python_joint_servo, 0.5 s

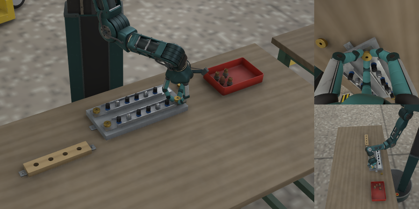R joints -46 13 85 41 -104 85, 277 305 41, -1 0 -100, 86 -52 -1, 19, tips 0 -17 152, 15 9 152, -15 9 152. Torso joints 813. Base. Camera 1784 60 1229, -77 9 -63, 8 100 4
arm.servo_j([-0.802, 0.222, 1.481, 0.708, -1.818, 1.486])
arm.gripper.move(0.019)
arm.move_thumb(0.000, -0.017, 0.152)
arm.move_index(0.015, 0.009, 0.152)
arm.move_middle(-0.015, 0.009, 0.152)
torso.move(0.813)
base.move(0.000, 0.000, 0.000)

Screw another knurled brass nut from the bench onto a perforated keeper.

arm.servo_j([-0.849, 0.042, 1.718, 0.516, -1.288, 2.289])
arm.gripper.move(0.004)
arm.move_thumb(0.000, -0.006, 0.146)
arm.move_index(-0.001, -0.001, 0.143)
arm.move_middle(0.001, -0.001, 0.143)
